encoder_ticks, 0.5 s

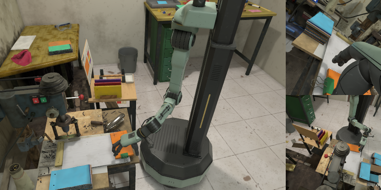R joints -77 -4 107 -38 -79 59, 301 405 511, 13 4 -99, 95 28 13, 115, tips 20 -11 148, 31 121 151, 8 125 150, -13 48 80. Torso joints 379. Base. Camera 60 1142 1561, 16 -77 -62, -97 -23 3
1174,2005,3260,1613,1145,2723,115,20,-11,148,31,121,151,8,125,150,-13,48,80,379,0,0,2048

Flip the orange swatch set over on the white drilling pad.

1026,1818,3262,1285,1176,3048,76,19,12,149,30,105,151,8,105,150,-13,48,80,379,0,0,2048
